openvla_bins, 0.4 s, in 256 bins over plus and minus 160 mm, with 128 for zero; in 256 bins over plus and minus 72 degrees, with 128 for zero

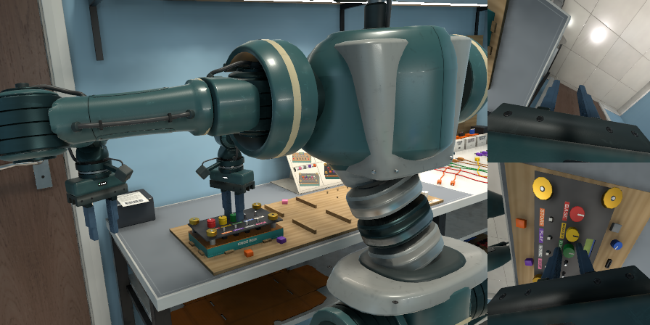R -25 135 1039, 6 97 24, -79 -10 60, 28. L -295 143 850, 6 97 23, -69 21 -70, 35. Base. Camera 448, -6 -97 -24

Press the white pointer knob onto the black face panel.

131 113 126 128 126 127 73 128 128 128 128 128 128 80 128 128 128
